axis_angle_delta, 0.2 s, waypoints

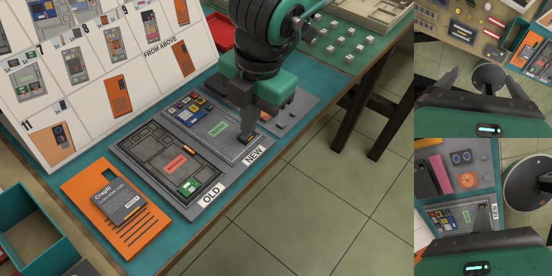R 432 -239 48, 0 0 -100, -97 24 0, 0. L 499 183 234, 0 0 -100, 0 -100 0, 110. Camera 306 128 467, 31 -56 -77, -87 -49 1

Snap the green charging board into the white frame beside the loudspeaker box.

right position: 0.6 2.6 0.1; rotation: -0.75 0.04 0.66 0.8; gripper: 2.5
left position: 0.0 0.1 0.0; rotation: -0.31 -0.95 0.05 0.1
